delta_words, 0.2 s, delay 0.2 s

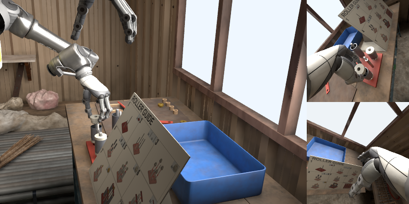R -110 99 717, 0 100 0, 100 0 -8, 104, tips 9 -10 133, 25 112 135, 7 113 135, -11 113 131. L -194 439 1065, -2 100 -2, -90 -1 44, 34, tips 14 -25 134, 26 -76 135, 6 -75 135, -12 -47 60. Base. Camera 569, 1 33 94, 100 -4 0

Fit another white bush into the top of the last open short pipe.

R right 0 L down 11 close 15t498489497i498506499m501504498r500501500 B500500500
